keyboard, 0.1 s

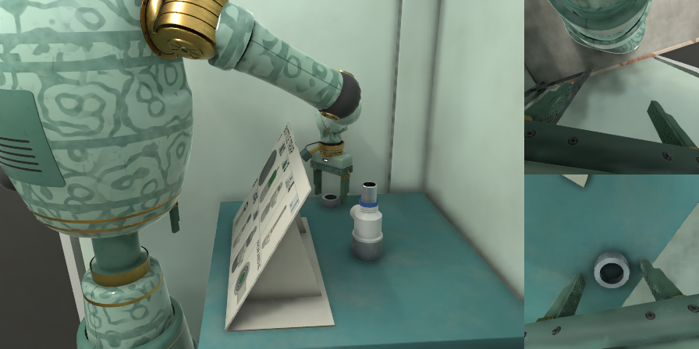R 168 506 1127, 0 100 0, -67 0 74, 80. L -303 541 1060, 0 100 0, -86 1 50, 110. Base. Camera 537, -2 36 93, 100 4 0

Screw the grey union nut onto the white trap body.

R> f4
